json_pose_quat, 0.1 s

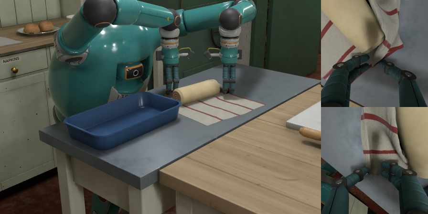R 362 -22 22, 0 0 -100, 82 -58 0, 28, tips 0 -23 146, 12 23 147, -12 22 147. L 512 107 23, 0 0 -100, -64 77 0, 22, tips 0 19 145, 12 -20 146, -12 -19 146. Base. Camera 1376 -1103 521, -65 67 -36, 72 70 -2
{"right": {"position": [0.362, -0.022, 0.022], "rotation": [0.001, 0.888, 0.460, -0.002], "gripper": 0.028, "thumb": [0.000, -0.023, 0.146], "index": [0.012, 0.023, 0.147], "middle": [-0.012, 0.022, 0.147]}, "left": {"position": [0.512, 0.107, 0.023], "rotation": [0.000, -0.337, 0.941, 0.000], "gripper": 0.022, "thumb": [0.000, 0.019, 0.145], "index": [0.012, -0.020, 0.146], "middle": [-0.012, -0.019, 0.146]}, "base": [0.000, 0.000, 0.000]}

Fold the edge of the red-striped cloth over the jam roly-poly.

{"right": {"rotation": [0.001, 0.888, 0.460, -0.001], "thumb": [0.000, -0.023, 0.145]}, "left": {"gripper": 0.014, "thumb": [0.000, 0.014, 0.145], "index": [0.012, -0.016, 0.146], "middle": [-0.012, -0.015, 0.146]}}
